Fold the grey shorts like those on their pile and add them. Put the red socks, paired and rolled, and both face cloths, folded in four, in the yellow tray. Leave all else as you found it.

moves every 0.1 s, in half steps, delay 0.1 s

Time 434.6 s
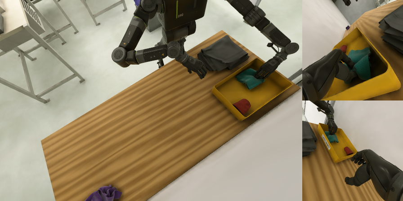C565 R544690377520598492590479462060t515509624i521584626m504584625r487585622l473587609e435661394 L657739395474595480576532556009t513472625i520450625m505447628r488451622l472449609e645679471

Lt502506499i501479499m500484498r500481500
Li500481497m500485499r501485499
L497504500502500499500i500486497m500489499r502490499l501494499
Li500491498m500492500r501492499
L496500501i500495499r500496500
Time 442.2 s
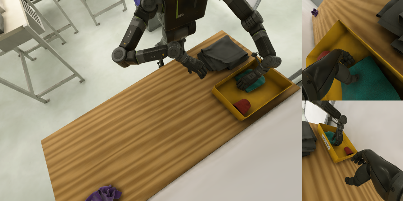C565 R544690377519598492590479462060t515509624i521584626m504584625r487585622l473587609e435661394 L633742382515599507590483541044t515483624i521424625m504424625r487423622l472421609e639680461

L504502505502500496500t500492500i500508500m500505500r500505500l500506500
L505502506502500496500t500495500i500504500m500505500r500505500l500506500
L505502506502500496500t500495500i500504500m500505500r500505500l500506500
L505502506503500495500t500496500i500504500m500505500r500505500
L505502506503500495500t500496500m500505500r500505500
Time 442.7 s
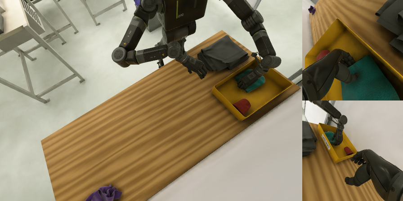C565 R544690377519598492590479462060t515509624i521584626m504584625r487585622l473587609e435661394 L634742383520597509589478540030t515476624i521432625m504432625r487431622l472430609e639679461

L505502506503500495500t500496500m500503500r500503500
L504502505502500496500t501491498i500504499m500503499r500506500l501505500
Lt502483495i500508498m500505498l501506500
Lt502482495i499509498m500505498r500505500
L500500503500500500500t501488497i500505499m500503499
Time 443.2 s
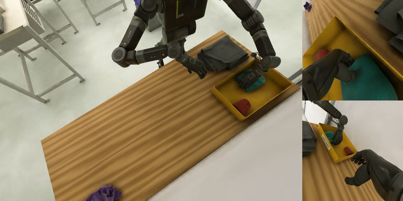C565 R544690377519598492590479462060t515509624i521584626m504584625r487585622l473587609e435661394 L635743384523597510588475540012t516465622i521440624m504437624r487437622l473436609e639679460

Lt500495499i500501500r500502500l500502500
Lt500499501i500500501m500501501r500502500l500502500
L500502503t500501501i500499501r500503500l500502500
Lt500502501l500502500
Lm500501500r500503500l500503500
Lt500502501
L504502505500500503500t500498500i500502500m500502500
L505500506498500507500t501489497i500506498m500504499
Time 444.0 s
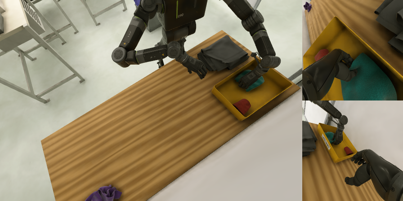C565 R544690377519598492590479462060t515509624i521584626m504584625r487585622l473587609e435661394 L635742383522597510588476540012t516466623i521439625m504438625r487442622l473441609e639679460

L506498508495500510500t502480493i500511497m500507498r500502499
L508498506493500511500t502479492i499511496m500507498l500501500
L505498506495500512500r500503500
L502498506496500511500t502482492i499511496m501507497r500503500l500502500
L504498505497498508500l500502500
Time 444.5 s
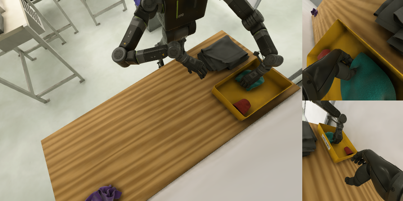C565 R545690377519598492590479462060t515509624i521584626m504584625r487585622l473587609e435661394 L636742384514599506590485540004t516461622i520442624m503441625r487444622l473442609e640679462

Lt502482492
Lt502482493
Lm500508497
Li500512496r500502500l500501500
Lt502481492
L500500503i499513495l500501500
Lm501509497l500501500
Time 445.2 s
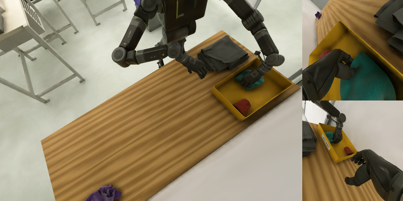C565 R544690377519598492590479462060t515509624i521584626m504584625r487585622l473587609e435661394 L636742384511599505590488541004t516460622i520442625m504441626r487446622l472445609e640679463

hold
Lr500502500
Lt502480492
Li500513495
hold
L501496504i500514495l500501500
L505484506m500509496
L509472508t502480491
L512466508500498503500r500501499e518484509
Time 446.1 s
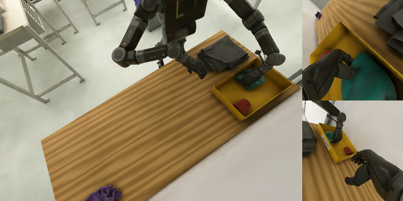C565 R545690377519598492590479462060t515509624i521584626m504584625r487585622l473587609e435661394 L637739385511599505590488541003t516460623i522443625m504442626r487448622l472446609e642679464

L512466508t502479491m501509496
L512468508500498503500
L511468507i498514495
L515468508498498501500r500501500l500501500
L513470510497498503500m500510496
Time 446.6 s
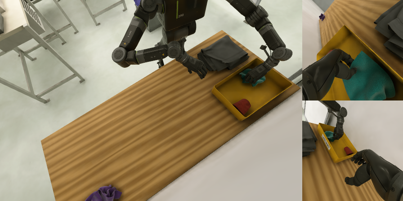C565 R545690377519598492590479462060t515509624i521584626m504584625r487585622l473587609e435661394 L641730387509600504590490543003t516460623i521443625m504442626r487448621l472447609e645675467

L513470510498498504500
L515470511498498504500
L516470510498498504500
L518472511500498503500t502478491
L518472511500498503500
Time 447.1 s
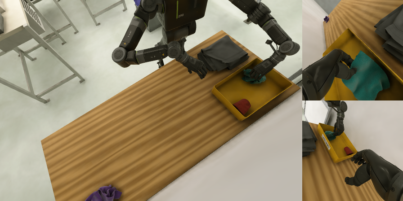C565 R545690377519598492590479462060t515509624i521584626m504584625r487585622l473587609e435661394 L646722389505600503589494545003t515460623i521443626m504442626r487449621l472447609e648673470

L516474513500498503500i499515495r500501500
L518474511497498503500i499515494l500501500
L516476510497498503500m501511495
L508486506t503478490i500515494
hold
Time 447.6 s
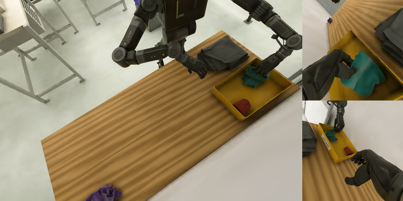C565 R545690377519598492590479462060t515509624i521584626m504584625r487585622l473587609e435661394 L649718391503600501589497546003t516460623i521443626m504442626r487450621l472448609e650671472

hold
hold
hold
L502474506500498503500
L508452509497496505500
L509442508495496507500
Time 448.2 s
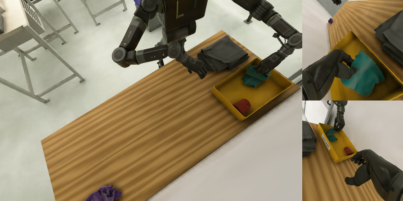C565 R545690377519598492590479462060t515509624i521584626m504584625r487585622l473587609e435661394 L650713392501600501588499547003t516460623i522443626m504442626r487450621l472448609e652669473

L505444506495496507500
L504442505497496508500
L504442505497496508500
L500444503497498508500
L500444503494498508500
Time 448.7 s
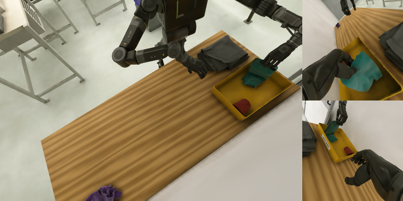C565 R545690377519598492590479462060t515509624i521584626m504584625r487585622l473587609e435661394 L651698393494600497586507550002t516460623i522443626m504442627r487450621l472448609e654665474

L497442503493498511500e508482503
L496442501493498511500e507482505
L492444499493498511500
L489446499493498511500
L487446498493498511500
